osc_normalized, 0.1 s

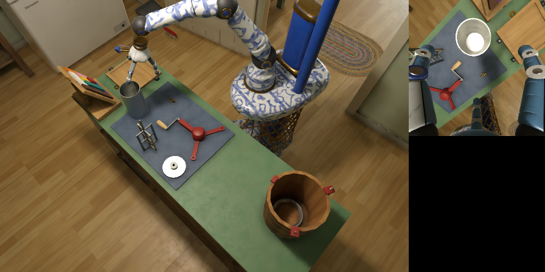R 565 -270 322, 24 -13 -96, -83 -54 -14, 142, tips 0 -82 146, 71 41 146, -71 41 147. Base. Camera 770 691 1333, -23 -43 -87, -84 54 -4

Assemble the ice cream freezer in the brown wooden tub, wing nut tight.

[0.095, -0.035, -0.004, -0.003, -0.018, 0.014, -1.00, 0.000, 0.000, 0.000, 0.000, 0.000, 0.000, 0.000, 0.000, 0.000, 0.000, 0.000, 0.000]
